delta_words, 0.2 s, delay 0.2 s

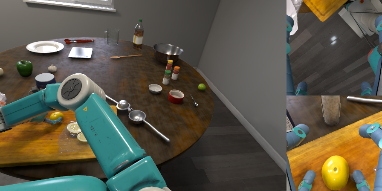R -320 496 548, 31 44 84, 55 64 -53, 89, tips 0 -51 123, 51 0 123, 0 51 124, -51 0 123. L -465 277 288, 0 100 0, 97 0 25, 126, tips 0 73 123, 73 0 123, 0 -73 123, -73 0 123. Camera 1487, 7 57 82, 99 -13 0

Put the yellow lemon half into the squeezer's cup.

R right 2 down 2 away 2 open 1t500500500i500500500m500500500r501500500 L up 1 tipaway 0
